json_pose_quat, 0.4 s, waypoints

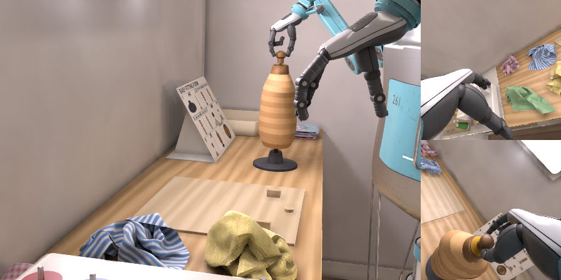R 220 -696 1181, 0 0 -100, 100 -6 0, 21, tips 10 23 124, 20 73 125, 6 44 70. L 409 319 1169, 0 0 -100, -100 0 0, 96, tips 15 12 123, 21 -106 124, 4 -106 125. Base. Camera 685 982 1289, -13 -96 -24, -99 13 2
{"right": {"position": [0.220, -0.696, 1.181], "rotation": [0.001, -0.727, -0.687, 0.002], "gripper": 0.021, "thumb": [0.010, 0.023, 0.124], "index": [0.020, 0.073, 0.125], "middle": [0.006, 0.044, 0.070]}, "left": {"position": [0.409, 0.319, 1.169], "rotation": [0.000, 0.707, -0.707, -0.001], "gripper": 0.096, "thumb": [0.015, 0.012, 0.123], "index": [0.021, -0.106, 0.124], "middle": [0.004, -0.106, 0.125]}, "base": [0.000, 0.000, 0.000]}

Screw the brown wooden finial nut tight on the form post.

{"right": {"gripper": 0.000, "thumb": [0.002, 0.039, 0.123], "index": [0.029, 0.057, 0.123], "middle": [0.006, 0.044, 0.069]}}
